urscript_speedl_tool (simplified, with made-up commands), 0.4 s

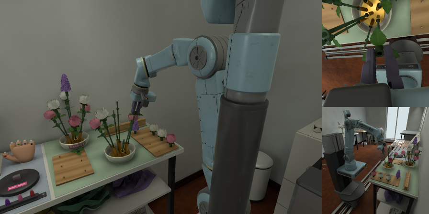R -112 302 774, -29 95 8, 81 20 55, 13. Base. Camera 534, 0 35 94, 100 0 0

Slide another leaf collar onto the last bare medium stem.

speedl(in_tool([-0.002, -0.001, 0.024, 0.00, 0.00, 0.00]), a=5)
rq_move(255)
set_base([0.000, 0.000, 0.000])
